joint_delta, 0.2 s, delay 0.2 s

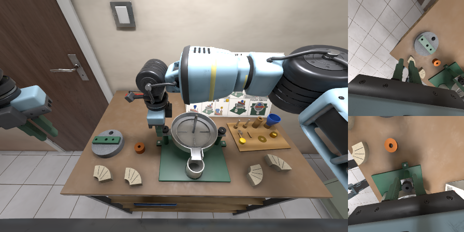R joints 124 4 -99 87 -80 82 -8, 463 52 107, 0 0 -100, 100 -1 0, 33. L joints 149 73 -108 126 -73 97 83, 375 340 200, 0 0 -100, 51 -86 0, 15. Torso joints 427. Base. Head 0 47. Camera 183 1 476, 68 0 -73, 0 -100 0

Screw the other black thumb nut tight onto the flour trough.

R505541499556493495517500 L501500501502501500501500 B500500500 E500499
